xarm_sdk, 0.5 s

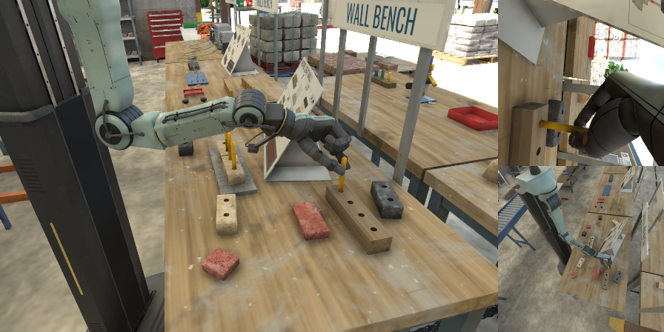R 619 -3 973, 69 -39 -61, 54 84 8, 0, tips 19 41 149, 22 67 150, 8 52 84, -13 50 74. Base. Camera 512 -701 1359, -15 86 -49, 99 15 -4
arm.set_servo_cartesian([618.6, -2.7, 972.9, 172.7, 52.0, 141.6])
arm.set_gripper_position(2)
arm.move_thumb(19.5, 40.5, 148.9)
arm.move_index(21.8, 67.5, 150.3)
arm.move_middle(7.8, 52.3, 83.9)
arm.move_ring(-13.2, 49.5, 73.9)
base.move(0.0, 0.0, 0.0)

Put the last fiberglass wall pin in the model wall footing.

arm.set_servo_cartesian([602.4, -23.3, 1036.5, 172.6, 52.0, 138.6])
arm.set_gripper_position(0)
arm.move_thumb(20.1, 44.3, 148.0)
arm.move_index(22.4, 63.6, 149.1)
arm.move_middle(7.8, 52.3, 82.0)
arm.move_ring(-13.2, 49.6, 73.8)
